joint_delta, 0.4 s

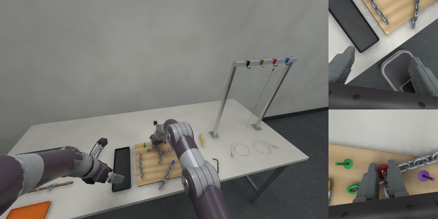R joints -4 67 -2 71 20 18 149, 678 -118 34, 45 14 -88, 30 -96 0, 19. L joints -1 -3 6 134 38 31 104, 372 114 245, 29 -32 -90, -72 -70 2, 94. Torso joints 693. Base. Camera 28 -21 774, 79 -20 -58, -24 -97 0

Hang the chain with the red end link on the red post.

R500501499499498501502515 B500500500
